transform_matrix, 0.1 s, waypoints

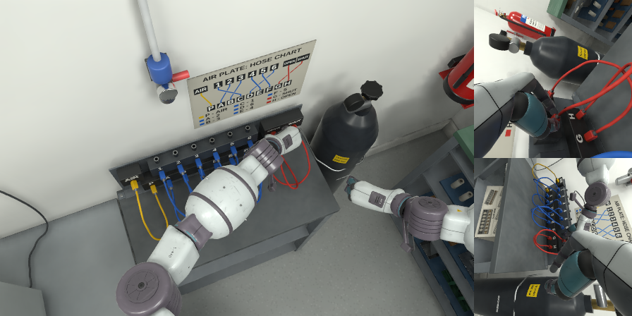R 564 -358 957, 49 -34 -81, 62 78 5, 7, tips 21 39 153, 24 78 155, 9 54 93. L 822 -202 918, 58 1 -81, -9 99 -5, 0, tips 20 -45 153, 27 -73 155, 9 -56 79. Base. Camera 347 153 2059, 36 -17 -92, -37 -93 2
right matrix: -0.616 0.621 0.486 0.564 0.523 0.783 -0.337 -0.358 -0.589 0.047 -0.806 0.957; gripper: 0.007; thumb: 0.021 0.039 0.153; index: 0.024 0.078 0.155; middle: 0.009 0.054 0.093
left matrix: -0.807 -0.092 0.584 0.822 -0.107 0.994 0.009 -0.202 -0.581 -0.055 -0.812 0.918; gripper: 0.000; thumb: 0.020 -0.045 0.153; index: 0.027 -0.073 0.155; middle: 0.009 -0.056 0.079
base: 0.000 0.000 0.000

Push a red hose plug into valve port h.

right matrix: -0.616 0.621 0.485 0.564 0.523 0.783 -0.337 -0.358 -0.589 0.046 -0.807 0.957; gripper: 0.018; thumb: 0.022 0.030 0.153; index: 0.023 0.086 0.155; middle: 0.009 0.054 0.092
left matrix: -0.807 -0.091 0.583 0.821 -0.106 0.994 0.009 -0.203 -0.581 -0.055 -0.812 0.919; thumb: 0.020 -0.044 0.153; index: 0.026 -0.073 0.155
